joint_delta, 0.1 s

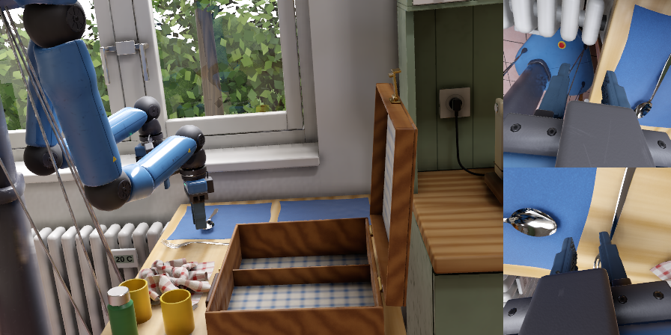R joints -46 5 96 0 -100 48, 347 61 54, 0 0 -100, -3 -100 0, 30. L joints 22 -22 130 0 -108 46, 276 295 102, 0 0 -100, 93 -38 0, 42. Torso joints 770. Base. Camera 104 -1522 659, 23 93 -28, 96 -27 -10

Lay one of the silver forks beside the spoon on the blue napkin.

R508475522500503576500
